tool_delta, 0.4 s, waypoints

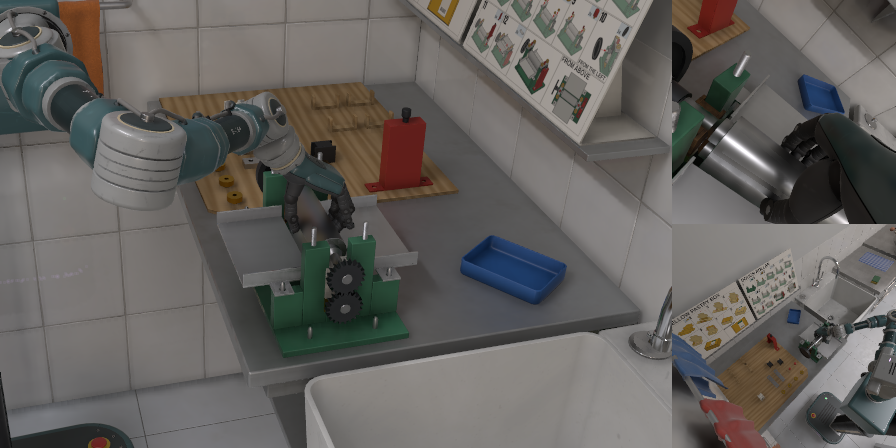R 9 778 1315, 0 100 0, 93 0 37, 46, tips 15 14 125, 21 76 126, 4 74 126, -12 74 122, -27 90 109. Base. Camera 1739, 3 51 86, 100 -6 0

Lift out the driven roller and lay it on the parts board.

R499500499500500500480t504543485i499475493m500486495r500494498l500498501 B499500500
